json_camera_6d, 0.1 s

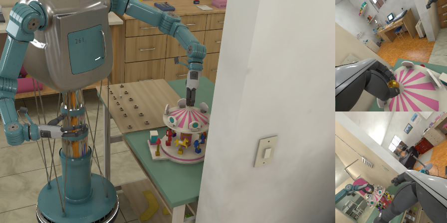R -366 37 1576, 66 -39 65, 75 39 -53, 96, tips 15 -12 123, 21 106 124, 4 106 125. L 95 -43 1764, -7 87 50, 2 -50 87, 19, tips 15 -29 124, 21 -63 125, 4 -64 124. Base. Camera 1084, 7 -87 -50
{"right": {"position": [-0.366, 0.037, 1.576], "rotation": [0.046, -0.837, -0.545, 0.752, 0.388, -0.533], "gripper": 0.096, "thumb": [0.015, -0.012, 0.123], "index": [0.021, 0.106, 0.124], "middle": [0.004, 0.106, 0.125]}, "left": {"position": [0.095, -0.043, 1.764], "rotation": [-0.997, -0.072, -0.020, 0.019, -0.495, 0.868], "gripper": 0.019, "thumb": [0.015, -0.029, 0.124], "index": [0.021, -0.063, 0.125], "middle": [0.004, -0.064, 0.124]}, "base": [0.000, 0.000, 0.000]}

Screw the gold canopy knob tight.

{"right": {"position": [-0.366, 0.038, 1.576], "rotation": [0.046, -0.837, -0.546, 0.752, 0.389, -0.532], "gripper": 0.096, "thumb": [0.015, -0.012, 0.123], "index": [0.022, 0.106, 0.124], "middle": [0.004, 0.106, 0.125]}, "left": {"position": [0.095, -0.040, 1.765], "rotation": [-0.979, -0.156, 0.128, 0.188, -0.476, 0.859], "gripper": 0.004, "thumb": [0.016, -0.052, 0.116], "index": [0.020, -0.050, 0.121], "middle": [0.004, -0.059, 0.122]}, "base": [0.000, 0.000, 0.000]}
